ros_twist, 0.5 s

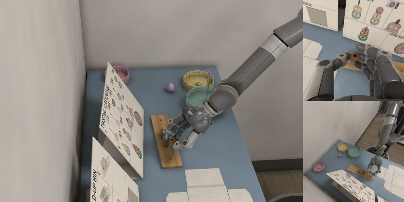R 666 292 107, 58 40 -71, 61 -79 5, 19, tips 0 -19 175, 30 16 176, 0 23 178, -30 15 176. Base. Camera 351 1480 1245, 26 -75 -61, -94 -34 1

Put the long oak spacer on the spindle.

twist: {linear: {x: 0.000, y: 0.000, z: 0.044}, angular: {x: 0.00, y: 0.00, z: 0.00}}
gripper: {position: 0.004}
thumb: {thumb_x: 0.000, thumb_y: 0.000, thumb_z: 0.000}
index: {index_x: 0.000, index_y: 0.000, index_z: 0.000}
middle: {middle_x: 0.000, middle_y: -0.002, middle_z: -0.001}
ring: {ring_x: 0.000, ring_y: 0.000, ring_z: 0.000}
cmd_vel: {linear: {x: 0.000, y: 0.000}, angular: {z: 0.000}}
